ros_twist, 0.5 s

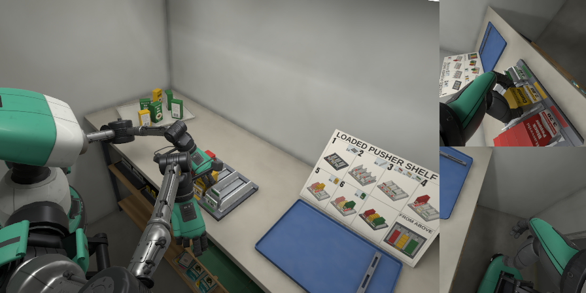R 404 -220 165, 5 16 -99, -5 -99 -16, 51, tips 15 14 124, 24 80 126, 6 80 125, -10 40 66, -22 39 60. L 541 46 93, 29 25 -92, -34 93 15, 45, tips 17 -17 124, 23 -77 125, 6 -76 125, -11 -43 56, -22 -42 51. Base. Camera 256 -592 772, 38 70 -60, 90 -44 6

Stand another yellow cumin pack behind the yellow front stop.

right_twist: {linear: {x: 0.000, y: 0.000, z: 0.000}, angular: {x: 0.00, y: 0.00, z: 0.00}}
right_gripper: {position: 0.051}
right_thumb: {thumb_x: 0.000, thumb_y: 0.000, thumb_z: 0.000}
right_index: {index_x: 0.000, index_y: 0.000, index_z: 0.000}
right_middle: {middle_x: 0.000, middle_y: 0.000, middle_z: 0.000}
right_ring: {ring_x: 0.000, ring_y: 0.000, ring_z: 0.000}
right_little: {little_x: 0.000, little_y: 0.000, little_z: 0.000}
left_twist: {linear: {x: -0.003, y: -0.001, z: 0.000}, angular: {x: -0.01, y: 0.01, z: 0.00}}
left_gripper: {position: 0.030}
left_thumb: {thumb_x: 0.000, thumb_y: 0.000, thumb_z: 0.000}
left_index: {index_x: 0.000, index_y: 0.000, index_z: 0.000}
left_middle: {middle_x: 0.001, middle_y: -0.002, middle_z: 0.002}
left_ring: {ring_x: 0.000, ring_y: 0.000, ring_z: 0.000}
left_little: {little_x: 0.000, little_y: 0.000, little_z: 0.000}
cmd_vel: {linear: {x: 0.000, y: 0.000}, angular: {z: 0.000}}
